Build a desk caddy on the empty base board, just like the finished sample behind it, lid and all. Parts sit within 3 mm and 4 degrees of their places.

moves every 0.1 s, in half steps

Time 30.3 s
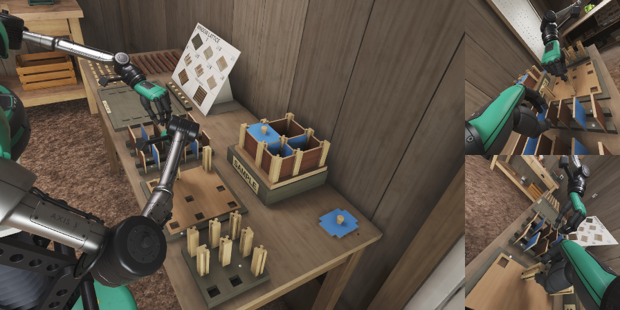C537 R463648436506599514455490589005t515533623i516561625m507545563r490543556l478541551e464608327 L446641475529594482420534549018t515470624i524437625m506436625r490460566l479461560e337577485

R503506511489500503500
R503506511489500503500
R503506511489500503500
R503504511487500502500
R503504511489500503500
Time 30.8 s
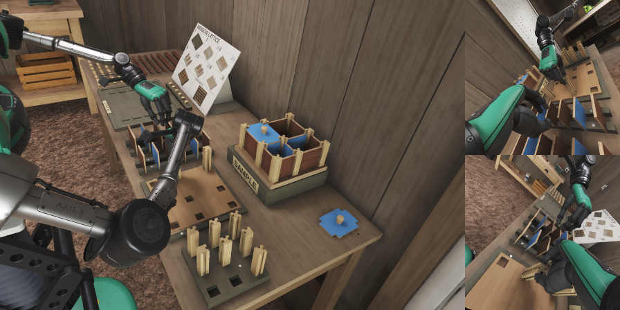C537 R464649439503600504455498589005t515533623i516561625m507545563r490543556l478541551e464606334 L446641475529594482420534549018t515470624i524437625m506436625r490460566l479461560e337577485

R503504506492500502500
R501504503
hold
hold
hold
hold
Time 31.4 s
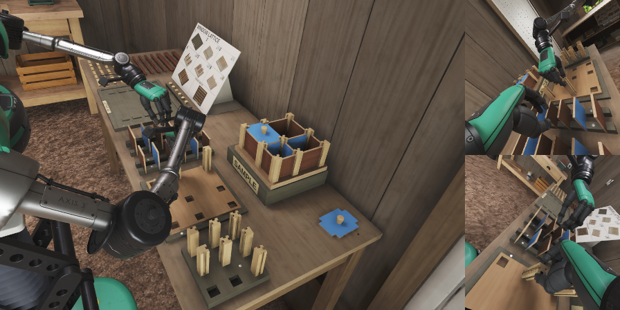C537 R464650440502600500455500589005t515533623i516561625m507545563r490543556l478541551e464605337 L446641475529594482420534549018t515470624i524437625m506436625r490460566l479461560e337577485

hold
Rt503523492i504478491
Rt500502499i500498499
Rt500499500i499501500
Rt500499500i499501500
Rt500499500i500501500
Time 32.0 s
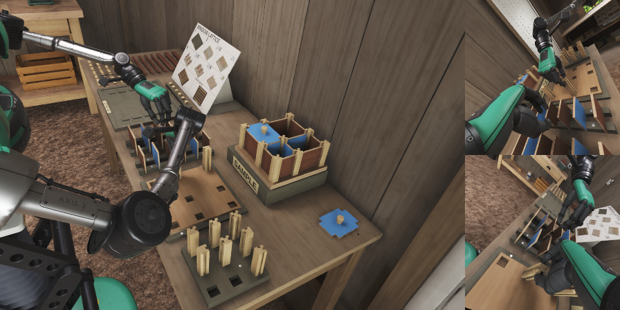C537 R464650440502600500455500589009t515530624i515563625m507545563r490543556l478541551e464605337 L446641475529594482420534549018t515470624i524437625m506436625r490460566l479461560e337577485

Rt500498500i500502500
Rt500492500i500507500m500499503r500498502l500499502
Rt501492500i500508500m500500504r500498506l501498505
Rt501495500i500504500m500500506r500499505l500499504
Rt500499500m500500506r500500503l500499502
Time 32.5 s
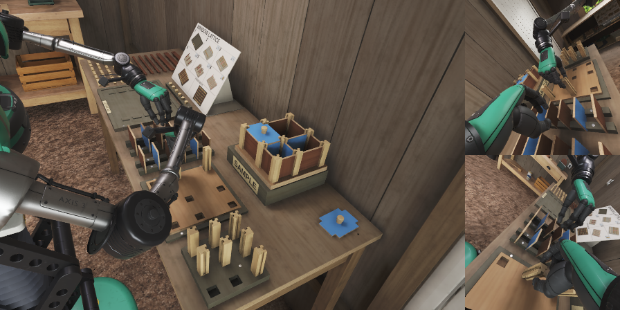C537 R464650440502600500455501589020t515522624i515571625m507544568r490541561l478540555e464606337 L446641475529594482420534549018t515470624i524437625m506436625r490460566l479461560e337577485

R500494500m499500506r500500502l500500502
R500488500m499499504r500500502
R501476498m500500502r500500502
R501464498m500500502r500500502l501500502
R503458490500508500500m500500501r500500502
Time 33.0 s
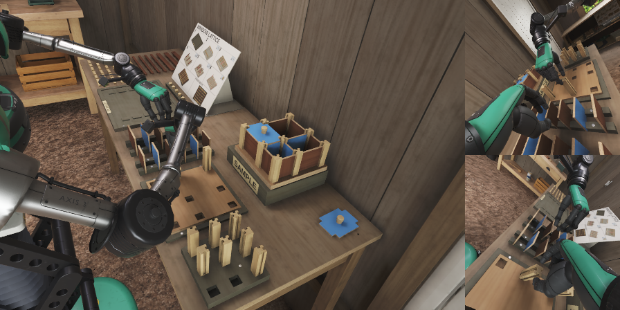C537 R464645440502600500455500589019t515523624i515570625m506544574r490541564l479540558e465604337 L446641475529594482420534549018t515470624i524437625m506436625r490460566l479461560e337577485

R510460471500520500500r500500502l500500502
R518468448500532500500r500500502
R522482434500536500500
R523494428502536501500
R525500429502536501500
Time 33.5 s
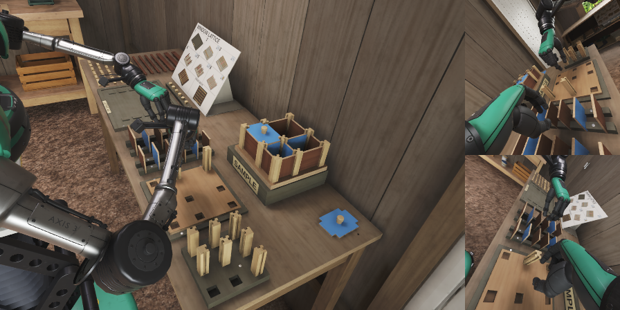C537 R469639425502600501483499598019t515523624i515570625m506543574r490541566l478540559e467605321 L446641475529594482420534549018t515470624i524437625m506436625r490460566l479461560e337577485

R525502429499538502500
R525502429499538502500e494492423
R525502429500538500500
R525500429500536500500
R523502428500536500500
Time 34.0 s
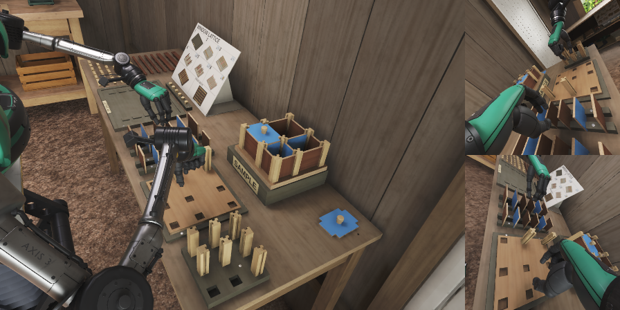C537 R475640406501600501516499599019t515523624i515570625m506543574r490541566l478540559e464604301 L446641475529594482420534549018t515470624i524437625m506436625r490460566l479461560e337577485

R525500429500536500500
R525500429499538502500
R525500429497538501500
R525502429498536499500
R525502429500536500500
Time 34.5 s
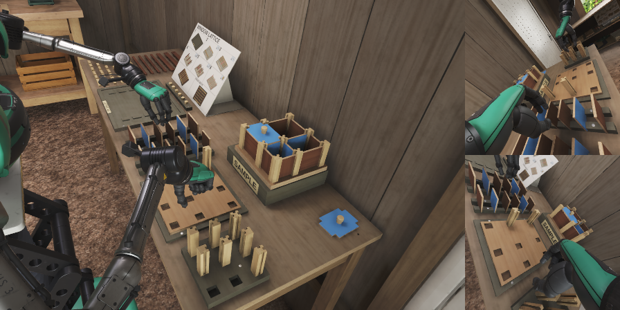C537 R481640388501600501548499588019t515523624i515570625m506543574r490541566l478540559e459599283 L446641475529594482420534549018t515470624i524437625m506436625r490460566l479461560e337577485

R525502429500536500500
R525500429500536500500
R525500429500538500500
R525500429500538500500
R524502431500536500500
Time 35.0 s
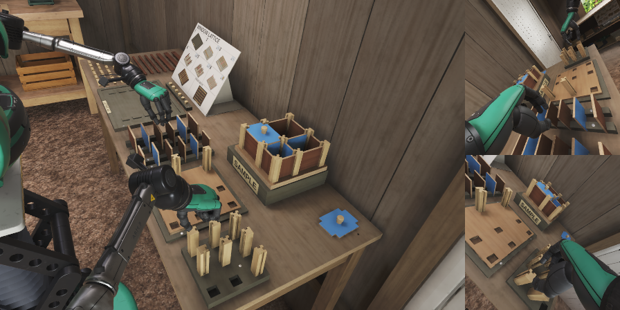C537 R488640369501600501574498567019t515523624i515570625m506543574r490541566l478540559e454588269 L446641475529594482420534549018t515470624i524437625m506436625r490460566l479461560e337577485

R522500434500534500500
R519502442499530502500
R514504455499524502500
R510506471498516499500
R505510487498508499500
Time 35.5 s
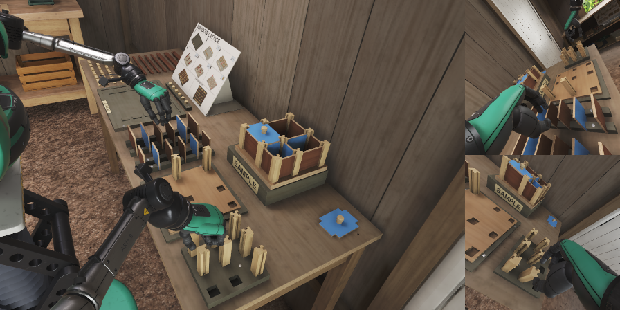C537 R491641357501600501587499549019t515523624i515570625m506543574r490541566l478540559e451576263 L446641475529594482420534549018t515470624i524437625m506436625r490460566l479461560e337577485

R502510497
hold
hold
hold
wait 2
R500514500500498500500
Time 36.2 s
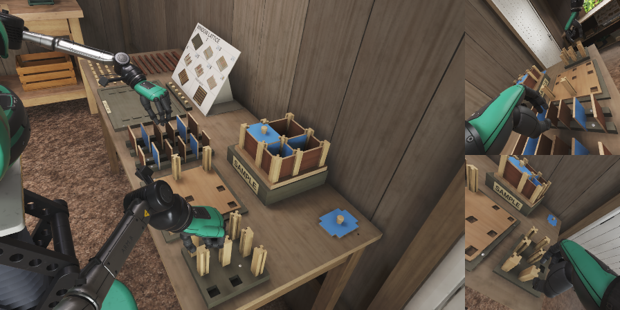C537 R492643357501600500587499549019t515523624i515570625m506543574r490541566l478540559e451577263 L446641475529594482420534549018t515470624i524437625m506436625r490460566l479461560e337577485

R498528499
R498534499
R500532500t500502500i500498500
R500522500t500503500i500497500
R500512500t501513498i501487497m500500498r500500498l501500499
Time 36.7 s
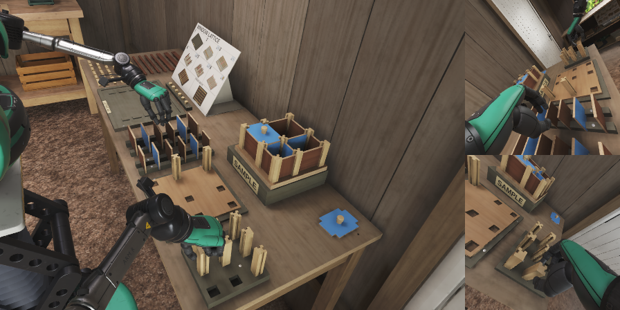C537 R491650357501600500587499550016t515525624i516568625m506543574r490541566l478540559e450582263 L446641475529594482420534549018t515470624i524437625m506436625r490460566l479461560e337577485

Rt500499500i499500500m500500501r500499500l501499500
Rt501508498i501492498m500500499r500500499l501500499
Rt500502500i500498500m500500501r500500501l500500501
Rt502519495i503482494m500500498r500500498l500500499
Rt503532487i505470486m500500497r500500497l500500497
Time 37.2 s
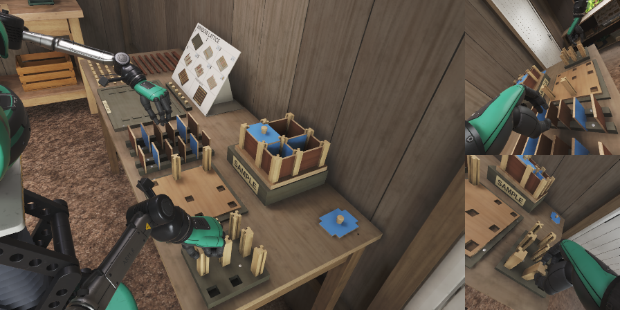C537 R491650357501600500587499550006t516532623i516562624m506543573r490540564l479539558e450582264 L446641475529594482420534549018t515470624i524437625m506436625r490460566l479461560e337577485

Rt504536482i506466481l501500497
Rt504536482i506465481m500500497r500500497l501501497
R500494500m500500497r500500497l501501498
R500488500t505535482m500500497l500500498
R500480500t506535482m500500497r500500497l500500498
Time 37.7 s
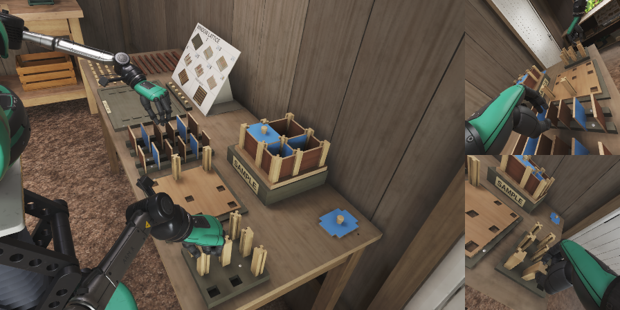C537 R491649357501600500587499550003t515534623i516561624m506543568r490540560l479540554e450581263 L446641475529594482420534549018t515470624i524437625m506436625r490460566l479461560e337577485

R500474500
R502460501498498499500m500500497r500501498l500501498
R503446502
R512426507499500497500
R517412514499502497500t505535482m500501498r499501499l500501499
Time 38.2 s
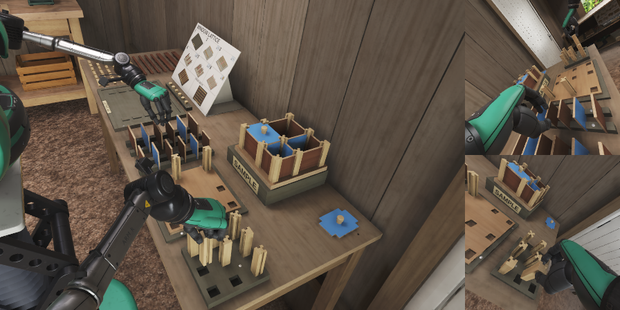C537 R493635358502600500586498550003t515534623i516561624m506543564r490541558l479541552e452576263 L446641475529594482420534549018t515470624i524437625m506436625r490460566l479461560e337577485

R514410531499500497500e519520523
R502422552499500497500e529560546
R481456574498500496500r500501499e533596574
R457492591498500496500e531608599
R443512596499500495500e523598608
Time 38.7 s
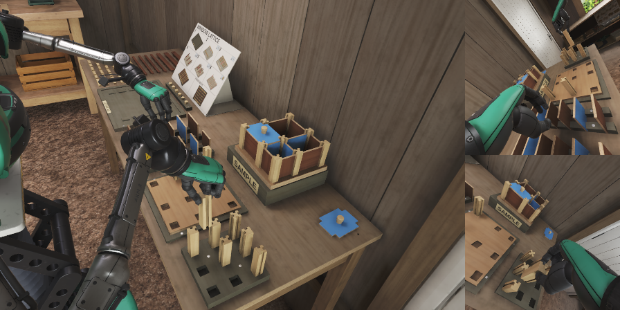C537 R489623375505600498586496550004t514534623i516561624m506544563r490542556l478542551e459592277 L446641475529594482420534549018t515470624i524437625m506436625r490460566l479461560e337577485

R435520594499502495500e516584608
R430522589499502495500
R430520586500500496500
R429520584500500496500
R426520584500500496500
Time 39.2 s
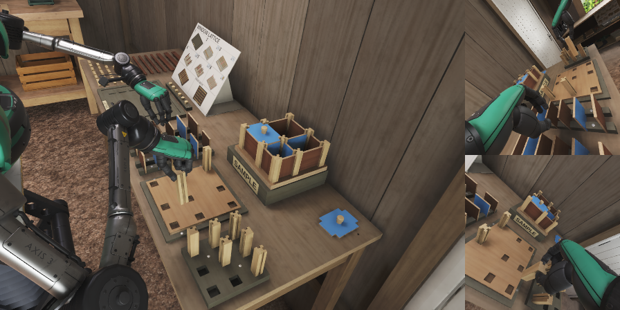C537 R472629398510599497587493549004t514534623i516561624m506544563r490542556l478542551e461609305 L446641475529594482420534549018t515470624i524437625m506436625r490460566l479461560e337577485

R426522584499500497500
R427522583499500497500e482522600
R429522584499500495500
R429520584
R432526583499498497500
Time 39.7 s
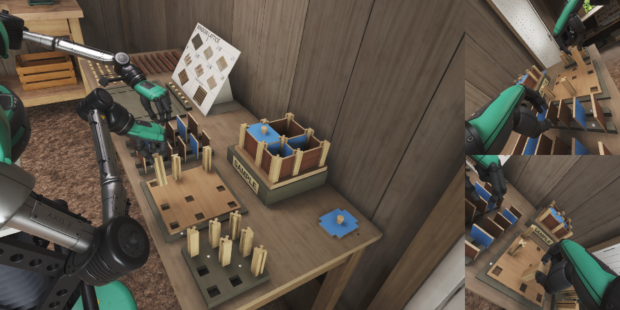C537 R453634420513599496586491550004t514534623i516561624m506544563r490542556l478542551e455616331 L446641475529594482420534549018t515470624i524437625m506436625r490460566l479461560e337577485

R440532576500500496500
R458542557500500496500
R473548535e481504526
R489538515
R498522503
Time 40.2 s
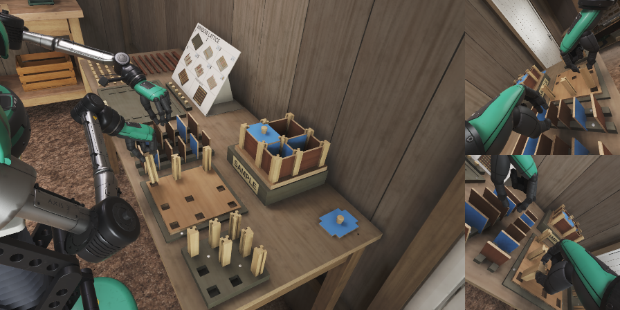C537 R445644431516599495586489550004t514534623i516561624m506544563r490542556l478542551e448617343 L446641475529594482420534549018t515470624i524437625m506436625r490460566l479461560e337577485

hold
hold
R500500500
hold
hold
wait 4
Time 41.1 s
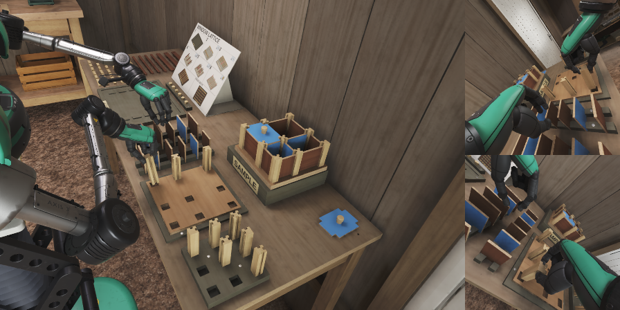C537 R445645431515599495586489550004t514534623i516561624m506544563r490542556l478542551e448618343 L446641475529594482420534549018t515470624i524437625m506436625r490460566l479461560e337577485

R497500498504508498500
R493502496509514496500
R493504496t507535482m500501500r500501499
R497508498504504498500
R500508500
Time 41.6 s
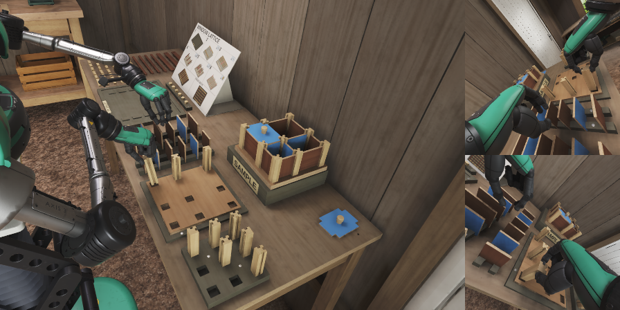C537 R445646431518598499589485543004t515534623i516561624m506545563r490543556l478542551e446619342 L446641475529594482420534549018t515470624i524437625m506436625r490460566l479461560e337577485

R500508500
R500506500
R497504501
R495502501
R495502501
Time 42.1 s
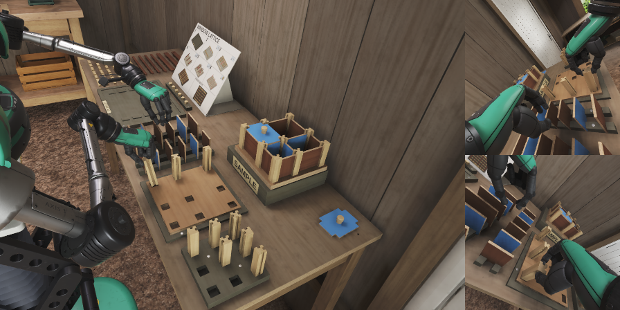C537 R444648431518598499589485543004t515534623i516561624m506545563r490543556l478542551e445619342 L446641475529594482420534549018t515470624i524437625m506436625r490460566l479461560e337577485

R500502500501500505500
R506504497501500510500
R512504495503500511500
R512506495503500511500
R511506497503500511500
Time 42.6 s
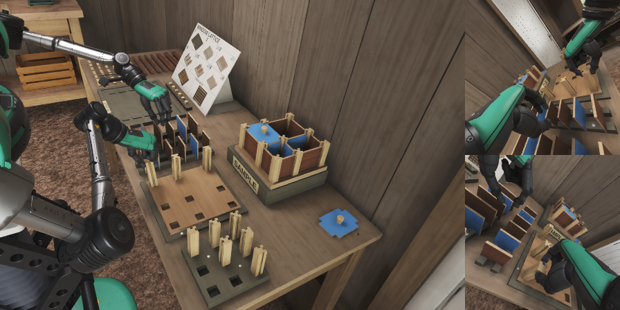C537 R446649430509600501590491543004t515534623i516561624m506545563r490543556l478542551e446620340 L446641475529594482420534549018t515470624i524437625m506436625r490460566l479461560e337577485

R511506497503500511500
R511506497505500512500
R509504496503500511500
R505504499
hold
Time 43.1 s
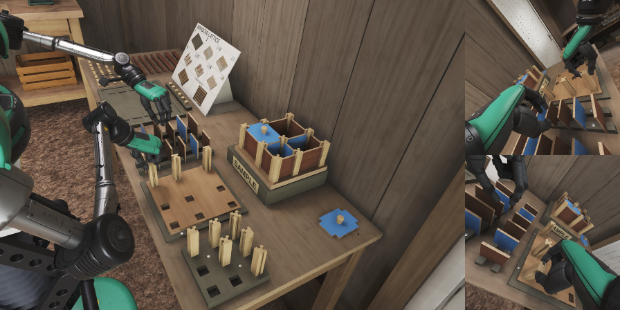C537 R448650430502600503590497543004t515534623i516561624m506545563r490543556l478542551e447620336 L446641475529594482420534549018t515470624i524437625m506436625r490460566l479461560e337577485

hold
hold
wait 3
Rt505532485i506469484m500500501r500500501
Rt502516494i502483493m500498503r500500503l501498502
Rt501497500i500502500m500499506r500498507l500499504
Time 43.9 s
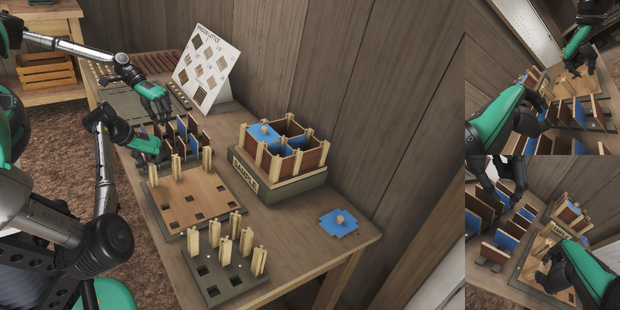C537 R447650430502600503590497543005t514533623i516561624m506545564r490543557l478541551e446620336 L446641475529594482420534549018t515470624i524437625m506436625r490460566l479461560e337577485

Rt501490501i500509501m500499506r500497508l500498505
Rt501489501i500510501m500500505r500498506
Rt500491501i499508501m500500502r500499503l500500502
Rt500497501i499502501m500500502r500500502l501500502
Rm500500504
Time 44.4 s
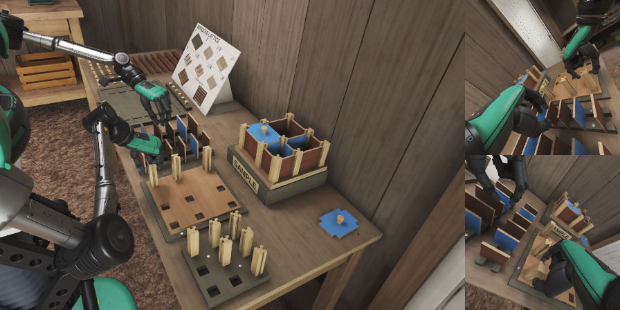C537 R447650430502600503590497543021t515522624i515572626m507544570r490540565l478540557e446620336 L446641475529594482420534549018t515470624i524437625m506436625r490460566l479461560e337577485

R500496500t500502500i500498500m500499503l500500502
R500488500m500500502l500500502
R500476500t500501500m500500501
R500462500
R511462488e518490497
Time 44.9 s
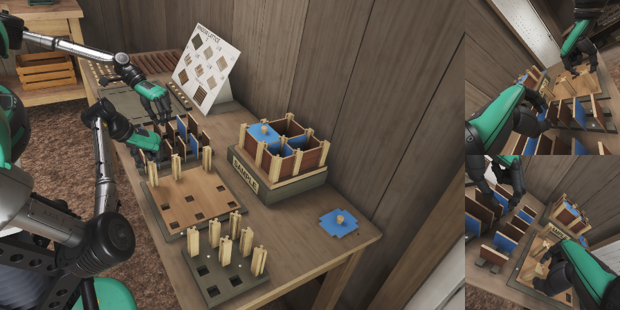C537 R447646430502600503590497543018t515523624i515570626m507543574r490540566l479539560e447620338 L446641475529594482420534549018t515470624i524437625m506436625r490460566l479461560e337577485

R533472466500498500500
R556486442
R570494427497498501500
R576496419497496501500
R577496417e533476402
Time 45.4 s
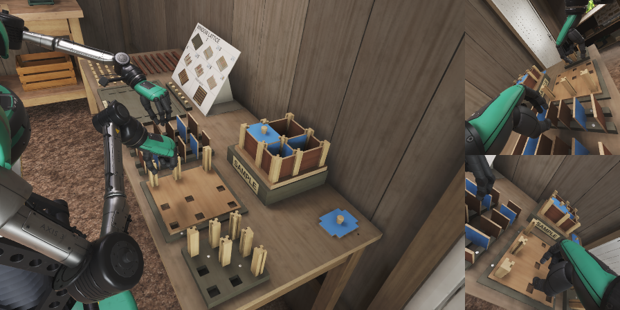C537 R461642415502600502589498545018t515523624i515570626m507543574r490540566l479539560e454617322 L446641475529594482420534549018t515470624i524437625m506436625r490460566l479461560e337577485

R577498418498496499500
R578498420497496501500
R578496420497496501500
R579496419
R576498419500496500500
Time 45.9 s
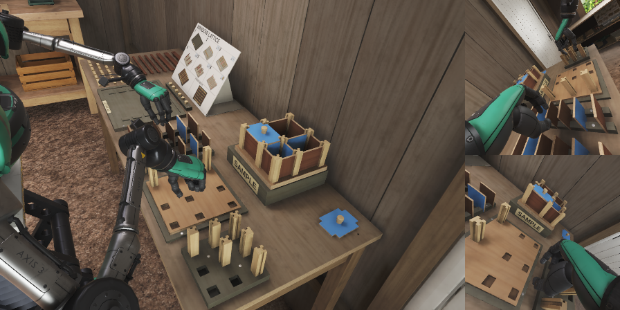C537 R481641394501600501588498548018t515523624i515570626m507543574r490540566l479539560e459608297 L446641475529594482420534549018t515470624i524437625m506436625r490460566l479461560e337577485

R575496421499496502500e507442416
R569496429e505442431
R557500441498498499500
R536504461
R515510481
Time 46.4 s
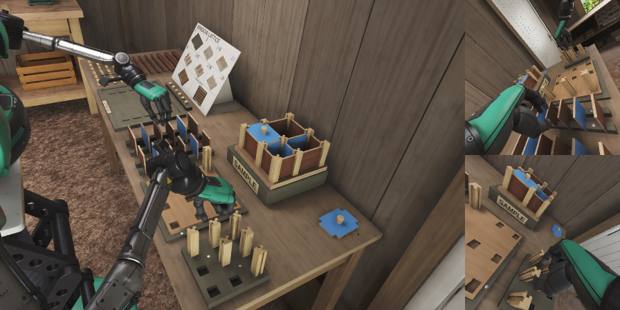C537 R497641377501600500587499550018t515523624i515570626m507543574r490540566l479539560e459596280 L446641475529594482420534549018t515470624i524437625m506436625r490460566l479461560e337577485

R505510496
hold
hold
hold
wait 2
R499514502
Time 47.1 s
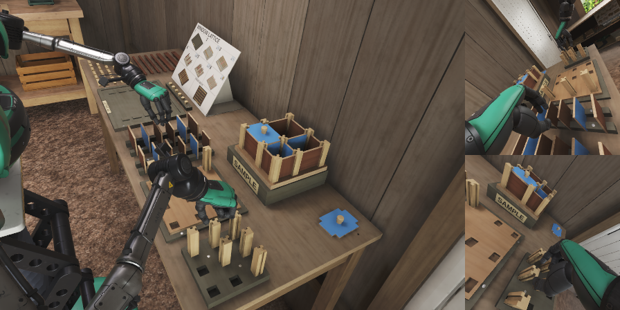C537 R497643377501600500587499550018t515523624i515570626m507543574r490540566l479539560e459596280 L446641475529594482420534549018t515470624i524437625m506436625r490460566l479461560e337577485

R499528502499500502500
R497534501
R498530499t500502500i500498500
R500522500t500505499i500495499
R500512500t500502500i500498500
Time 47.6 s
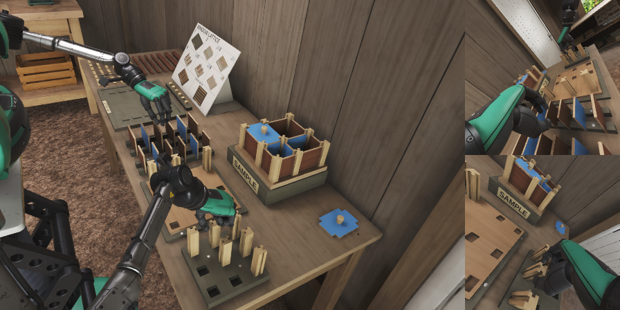C537 R497650377500600500587500550014t515526624i515567625m507543574r490540566l479539560e457598281 L446641475529594482420534549018t515470624i524437625m506436625r490460566l479461560e337577485

hold
hold
Rt500502500i500497500
Rt500505500i500494500
hold
Rt500504500i501494500
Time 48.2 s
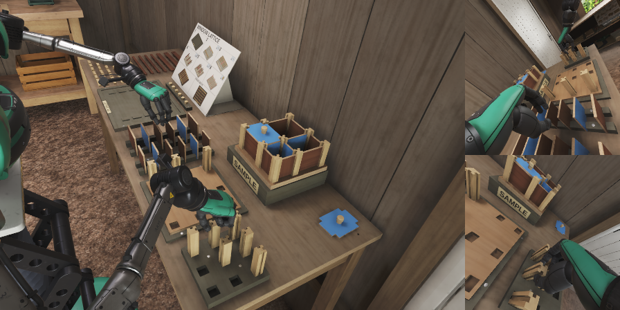C537 R497650377500600500587500550009t515530624i515564626m507543574r490540566l479539560e457598281 L446641475529594482420534549018t515470624i524437625m506436625r490460566l479461560e337577485

Rt500504500i501494500
Rt500507498i501492497
Rt502523491i504477490m500500498r500500497l500500498
Rt505537482i507465481m500500497
Rt506540479i507463478m500500497r500500497l501500497
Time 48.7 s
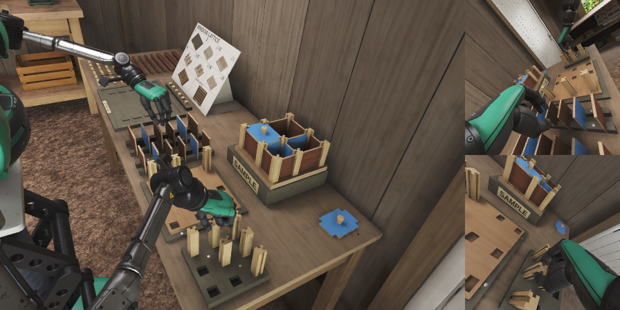C537 R497650377500600500587500550004t515533624i517560625m507543572r490540564l478539558e457598281 L446641475529594482420534549018t515470624i524437625m506436625r490460566l479461560e337577485

R500496500i506462477m500500497r500500497
R498488499m500500497r500500497l501501498
R500480500m500500497r500500497l500500498
R499474502498496499500m500500497r500500497l500500498
R501476514499484497500
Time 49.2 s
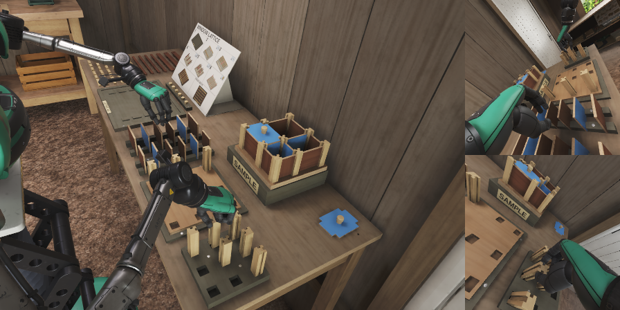C537 R497647377501600500586500551003t515534623i516560625m507543568r490540560l479540555e458597281 L446641475529594482420534549018t515470624i524437625m506436625r490460566l479461560e337577485

R502480529499472497500m500500497r500501497l500501498
R501490538499464497500
R501494542500462496500
R500498544500462496500m500501498r499501499l500501498
R500498544502462497500
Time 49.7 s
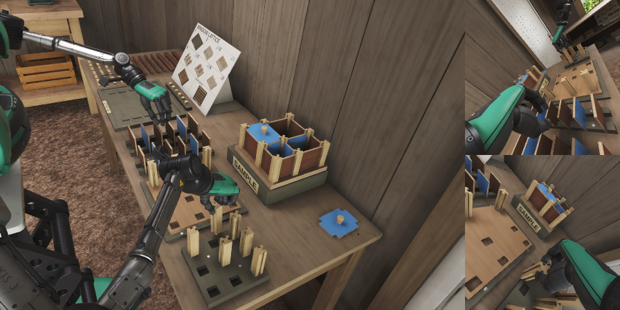C537 R497644387504600500567497574003t515534623i516560625m507544564r490541557l478541552e461597285 L446641475529594482420534549018t515470624i524437625m506436625r490460566l479461560e337577485

R501498542502462497500
R501498542502462497500t507537480m500501499r500502499
R501498542502462497500
R501498542502462497500
R501496542502462497500
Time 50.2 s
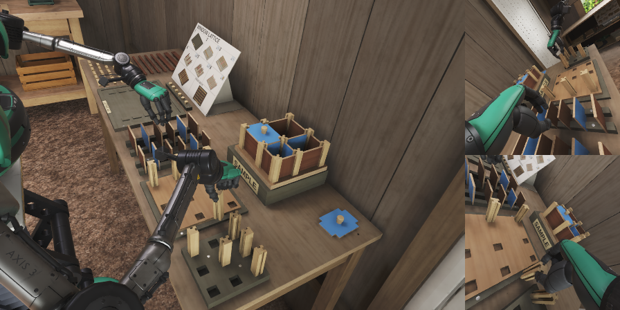C537 R498644398507600503538495592003t515534623i516560625m507545563r490543556l478542551e465598292 L446641475529594482420534549018t515470624i524437625m506436625r490460566l479461560e337577485

R499496541502462497500
R501498542502462497500
R502500540502462497500
R501498542504462498500
R501498542504462498500
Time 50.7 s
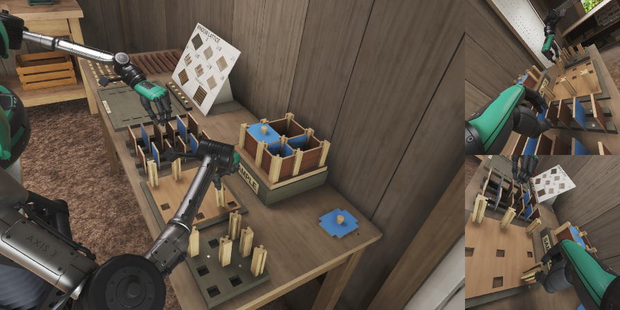C537 R498643409508599507505493600003t515534623i516560625m507545563r490543556l478542551e469598302 L446641475529594482420534549018t515470624i524437625m506436625r490460566l479461560e337577485

R501498542504462498500
R502498540504462498500
R502498540504462498500
R501498542504462498500
R500498539504462498500
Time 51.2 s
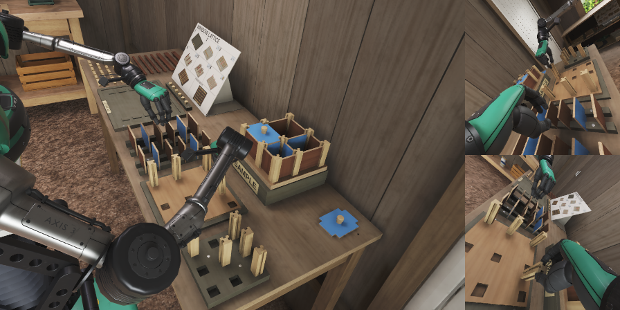C537 R499643420507599513471490595003t515534623i516560625m507545563r490543556l478542551e472598315 L446641475529594482420534549018t515470624i524437625m506436625r490460566l479461560e337577485

R502496536504466498500
R502498529503472499500
R501502522503480499500
R500508512501490498500
R500510504
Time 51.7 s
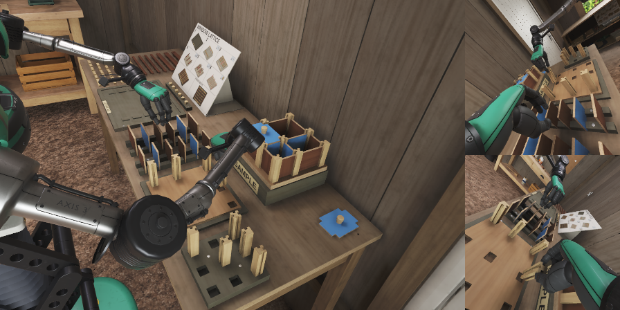C537 R499643427505599516451488586003t515534623i516560625m507545563r490543556l478542551e472597327 L446641475529594482420534549018t515470624i524437625m506436625r490460566l479461560e337577485

R498508499
R499504497500500500500
hold
R500498500
Rt508537480i508462478
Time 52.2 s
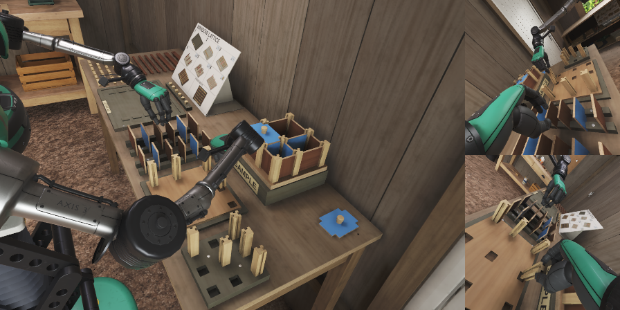C537 R499645427505599516451489586003t515534623i516560625m507545563r490543556l478542551e472597327 L446641475529594482420534549018t515470624i524437625m506436625r490460566l479461560e337577485

hold
Rt505537480i508462477
Rt502535482i507464480
Rt501527488i506471486m500500499r500501499l500501499
Rt500520493i504478491m500501498
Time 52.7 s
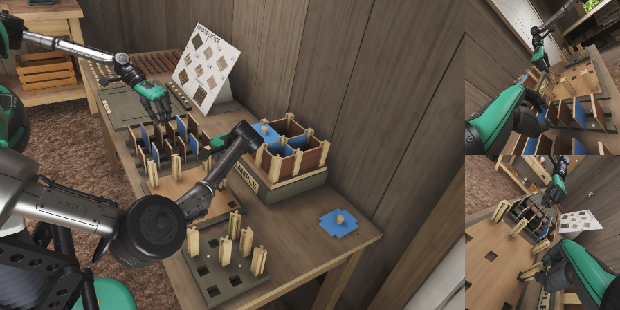C537 R499644427505599516451489586004t516534623i516560625m507545563r490543556l478542551e472597327 L446641475529594482420534549018t515470624i524437625m506436625r490460566l479461560e337577485

R500500500500498500500t500516495i503481493m500500499
R501502498501494503500t500517494
R504502498501490503500t501519493m500499501l500500501
R503506495
R499508497
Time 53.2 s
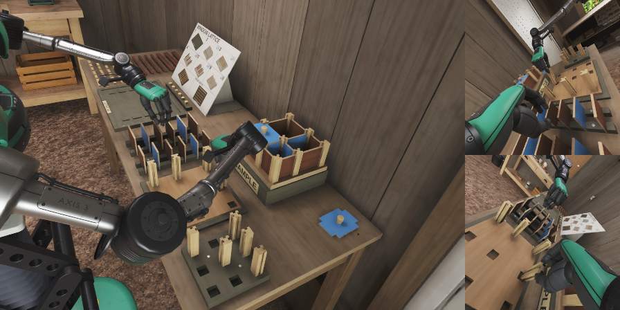C537 R500645427503599517447488584005t515533624i516560625m507545562r490544555l478543550e472597328 L446641475529594482420534549018t515470624i524437625m506436625r490460566l479461560e337577485

R498510499
R498508499
R499506497
R499504497
R500502496
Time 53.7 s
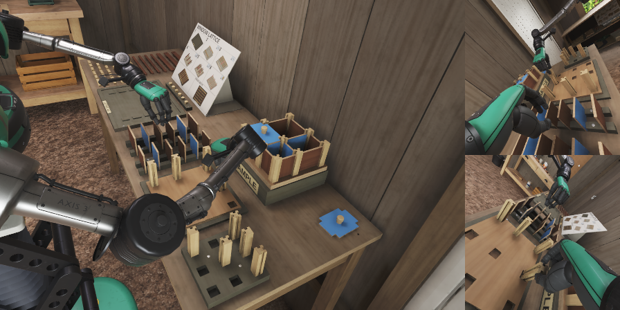C537 R499647426503599517447488584005t515533624i516560625m507545562r490544555l477543551e472598328 L446641475529594482420534549018t515470624i524437625m506436625r490460566l479461560e337577485

R499502495
R500502500496500502500
R500504507492500502500
R503506511489500503500t502521492i504478491r500499501l501499500
R505510512486500504500t503522492
